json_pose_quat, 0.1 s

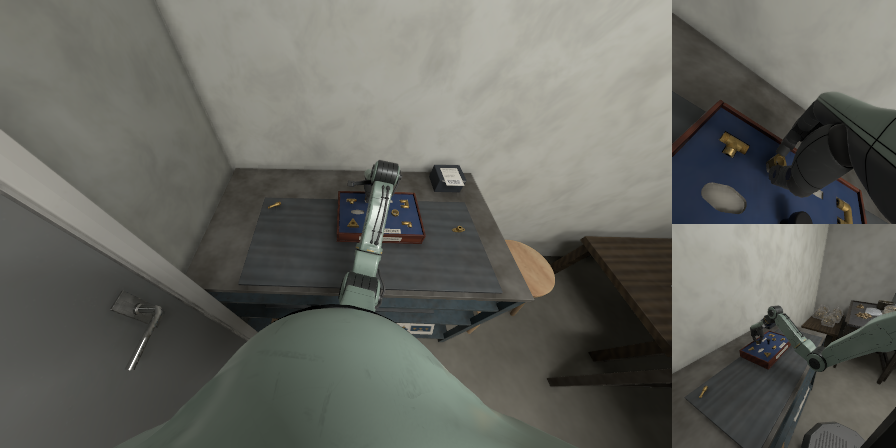R 741 -151 889, 3 0 -100, 99 -10 3, 6, tips 20 37 148, 22 72 150, 8 54 76, -13 52 67. Base. Camera 104 -2 1544, 60 -2 -80, -3 -100 0
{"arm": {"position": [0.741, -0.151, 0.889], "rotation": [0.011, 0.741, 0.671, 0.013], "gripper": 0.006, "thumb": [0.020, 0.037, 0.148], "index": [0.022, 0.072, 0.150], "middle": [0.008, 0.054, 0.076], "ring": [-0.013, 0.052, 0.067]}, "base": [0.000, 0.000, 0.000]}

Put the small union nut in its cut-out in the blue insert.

{"arm": {"rotation": [0.011, 0.741, 0.671, 0.014], "gripper": 0.000, "thumb": [0.022, 0.048, 0.146], "index": [0.023, 0.061, 0.147]}, "base": [0.000, 0.000, 0.001]}
